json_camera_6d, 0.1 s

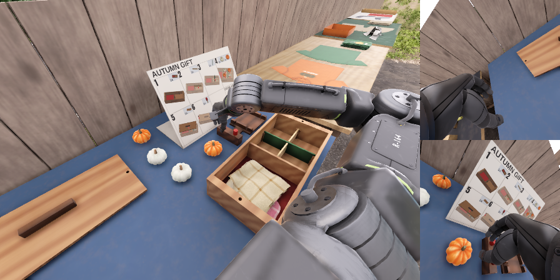R 31 -48 575, -3 67 74, -37 -69 62, 27, tips 12 19 105, 18 60 106, 4 59 106, -10 60 102, -23 62 92. L -499 353 54, 0 73 68, 89 30 -33, 44, tips 13 -11 105, 17 -67 105, 3 -68 105, -11 -68 102, -24 -70 92. Base. Head -40 43. Camera 488, 0 -73 -68
{"right": {"position": [0.031, -0.048, 0.575], "rotation": [-0.928, 0.259, -0.267, -0.371, -0.694, 0.617], "gripper": 0.027, "thumb": [0.012, 0.019, 0.105], "index": [0.018, 0.060, 0.106], "middle": [0.004, 0.059, 0.106], "ring": [-0.010, 0.060, 0.102], "little": [-0.023, 0.062, 0.092]}, "left": {"position": [-0.499, 0.353, 0.054], "rotation": [0.447, -0.608, 0.656, 0.894, 0.305, -0.327], "gripper": 0.044, "thumb": [0.013, -0.011, 0.105], "index": [0.017, -0.067, 0.105], "middle": [0.003, -0.068, 0.105], "ring": [-0.011, -0.068, 0.102], "little": [-0.024, -0.070, 0.092]}, "base": [0.000, 0.000, 0.000], "head": [-0.701, 0.749]}

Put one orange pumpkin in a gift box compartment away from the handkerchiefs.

{"right": {"position": [0.015, -0.027, 0.590], "rotation": [-0.915, 0.276, -0.296, -0.403, -0.684, 0.608], "gripper": 0.028, "thumb": [0.012, 0.019, 0.105], "index": [0.018, 0.060, 0.105], "middle": [0.004, 0.059, 0.105], "ring": [-0.010, 0.059, 0.102], "little": [-0.023, 0.062, 0.092]}, "left": {"position": [-0.499, 0.354, 0.054], "rotation": [0.447, -0.608, 0.656, 0.894, 0.304, -0.327], "gripper": 0.045, "thumb": [0.013, -0.011, 0.105], "index": [0.017, -0.067, 0.105], "middle": [0.003, -0.068, 0.105], "ring": [-0.011, -0.068, 0.102], "little": [-0.024, -0.070, 0.092]}, "base": [0.000, 0.000, 0.000], "head": [-0.700, 0.749]}
